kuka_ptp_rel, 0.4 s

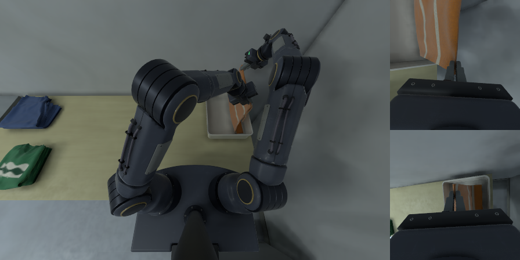R joints -4 51 -34 50 38 64 -24, 702 -279 318, 39 35 -85, 0 -93 -38, 4. L joints -59 54 -24 82 50 31 10, 459 -268 318, 21 -64 -74, 0 -75 66, 4. Torso joints 578. Base. Head 0 62. Camera 38 -2 812, 47 0 -88, 0 -100 0

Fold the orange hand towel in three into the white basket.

R: PTP_REL {A1 -2.08, A2 0.88, A3 0.94, A4 4.04, A5 0.18, A6 -4.55, A7 -0.41}
R: GRIP(4.0)
L: PTP_REL {A1 2.96, A2 -1.09, A3 2.03, A4 4.55, A5 0.60, A6 -2.55, A7 -4.93}
L: GRIP(3.7)
